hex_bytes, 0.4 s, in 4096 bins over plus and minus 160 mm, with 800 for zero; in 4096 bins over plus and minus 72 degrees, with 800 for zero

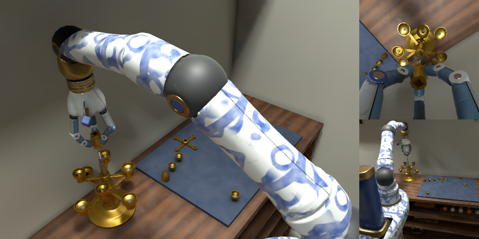R -225 525 633, 2 100 -1, -96 3 27, 23, tips 0 -19 147, 16 10 146, -18 11 146. Base. Camera 802, -2 60 80, 100 3 0

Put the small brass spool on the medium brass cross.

8018179A280E81E81CF15800800800800800800800800800800800800
